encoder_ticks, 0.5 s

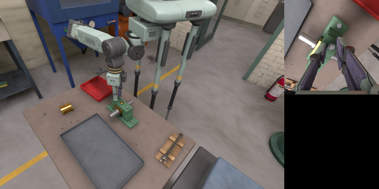R joints 12 113 -72 111 -62 97 143, 496 319 114, 0 0 -100, -62 -78 0, 22. Torso joints 612. Base. Camera 687 808 620, -42 -60 -69, -86 50 8
2181,3331,1223,3308,1337,3151,3672,22,612,0,0,2048

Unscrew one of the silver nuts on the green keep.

2182,3333,1219,3310,1338,3146,3750,22,612,0,0,2048
